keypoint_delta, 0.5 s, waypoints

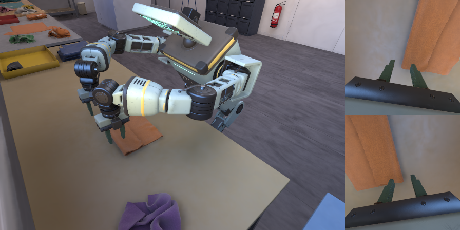R -350 549 739, -2 100 -1, -81 -2 -59, 44. L -219 547 559, -2 100 -1, 80 2 60, 43. Base. Camera 626, 0 61 79, 100 0 0

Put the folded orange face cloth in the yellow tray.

R492546507526489518534507524 L502546489533488523526508518 B500500500
